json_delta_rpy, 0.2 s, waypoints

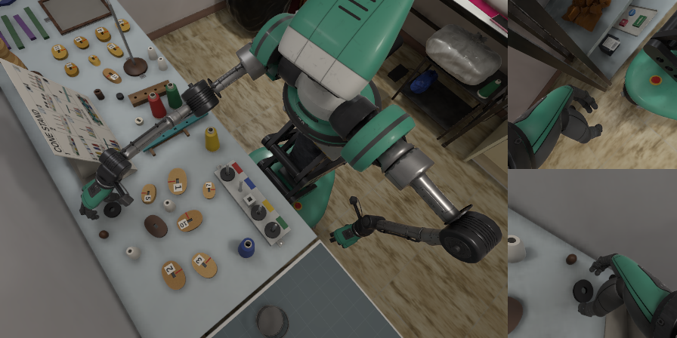R 772 -176 805, 1 0 -100, 99 -12 0, 68, tips 15 5 125, 24 88 125, 6 88 125, -10 40 66, -21 39 60. L 118 364 539, -33 8 -94, -91 25 34, 30, tips 15 -24 124, 24 -69 125, 7 -69 126, -10 -40 66, -22 -39 59. Base. Camera 617 266 1698, -31 -28 -91, -78 62 7

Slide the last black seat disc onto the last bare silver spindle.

{"right": {"position": {"x": -0.9, "y": -3.4, "z": -14.4}, "grip": 0.71, "thumb": {"thumb_x": 0.1, "thumb_y": 0.1, "thumb_z": 0.0}, "index": {"index_x": 0.1, "index_y": -0.7, "index_z": 0.0}, "middle": {"middle_x": 0.0, "middle_y": 0.2, "middle_z": 0.0}, "ring": {"ring_x": 0.0, "ring_y": -0.1, "ring_z": 0.0}, "little": {"little_x": 0.2, "little_y": 0.1, "little_z": 0.0}}, "left": {"position": {"x": 0.0, "y": 0.0, "z": -0.1}, "thumb": {"thumb_x": -0.1, "thumb_y": -0.1, "thumb_z": 0.0}, "index": {"index_x": 0.0, "index_y": -0.1, "index_z": 0.0}, "middle": {"middle_x": 0.0, "middle_y": -0.1, "middle_z": 0.0}, "ring": {"ring_x": 0.0, "ring_y": 0.0, "ring_z": -0.3}, "little": {"little_x": 0.2, "little_y": 0.0, "little_z": 0.0}}, "base": {"forward": 0.0, "left": 0.1, "turn_left": 0.0}}
